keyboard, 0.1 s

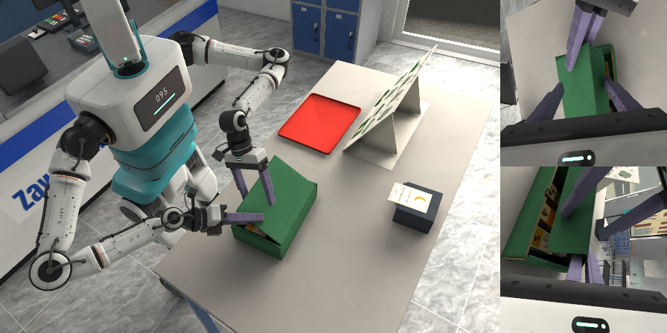R -82 908 576, 88 42 22, 47 -85 -25, 7. L -80 890 635, 18 90 -40, -81 37 46, 90. Base. Camera 1818, -9 75 65, 99 12 0

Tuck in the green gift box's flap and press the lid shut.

R> a2 f5 w1 k1 l3 x7 L> a2 f5 w1 k1 l1 x1
